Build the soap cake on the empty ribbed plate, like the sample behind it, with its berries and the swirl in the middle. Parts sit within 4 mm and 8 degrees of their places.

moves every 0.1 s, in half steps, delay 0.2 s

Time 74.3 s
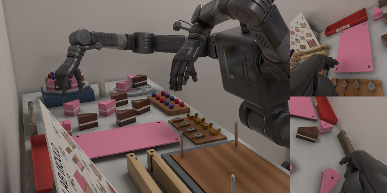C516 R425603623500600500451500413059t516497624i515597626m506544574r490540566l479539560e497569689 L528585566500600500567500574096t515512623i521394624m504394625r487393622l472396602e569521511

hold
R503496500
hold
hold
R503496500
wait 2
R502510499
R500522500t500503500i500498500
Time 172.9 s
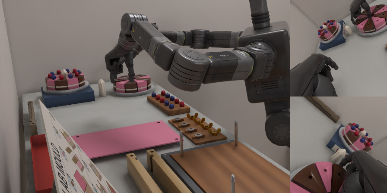C516 R468609688489599497405489470043t515507624i515585626m506545563r490543556l478541551e564576734 L477586601500600500566500425053t515499624i515407625m506456574r490460566l479461559e528564518

R495502496505500486500
R496500498e484488482
Re494490492
hold
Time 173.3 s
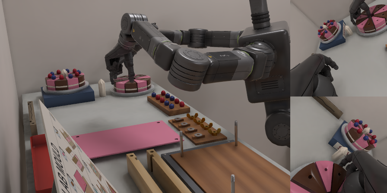C516 R468610688498600500405498470043t515507624i515585626m506545563r490543556l478541551e561574731 L477586601500600500566500425053t515499624i515407625m506456574r490460566l479461559e528564518

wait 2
Rt500506500i500494500
R504498502t501500500i500499500
Rt500499500i500501500
Rt500498500i500502500
Rt500498500i500502500
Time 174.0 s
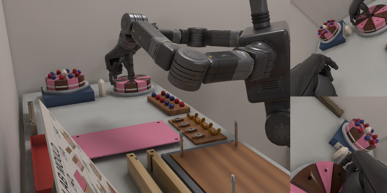C516 R468610687499600500405499470045t515506624i515586626m506545563r490543556l478541551e561573730 L477586601500600500566500425053t515499624i515407625m506456574r490460566l479461559e528564518

Rt500497500i500502500
Ri500502500
Rt500498500i500503500m500499504r500499504l500500502
Rm500498507l500499503
Ri500502500m500498508r500498507l501498506
Rm500500506
Rm500501504r500500504l500500503
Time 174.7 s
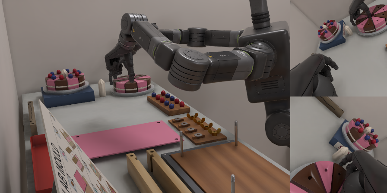C516 R468610687499600500405499470050t515502624i515591626m506543566r490542559l478541553e561573730 L477586601500600500566500425053t515499624i515407625m506456574r490460566l479461559e528564518

Rm500501503r500500502l500500502
Rr500500502l500500502
R503492500
R504482499500498500500r500500502
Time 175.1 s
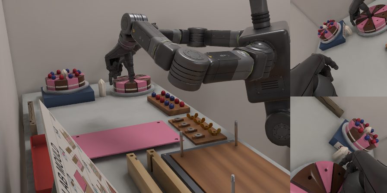C516 R468610687499600500405499470051t515502624i515592626m506543573r490541564l478540558e561573730 L477586601500600500566500425053t515499624i515407625m506456574r490460566l479461559e528564518

R516466488500494500500r500499501l500500501
R536454471500488500500
R562454449500480500500t500505500i500496500
R585468430500474500500t500511500i500491500
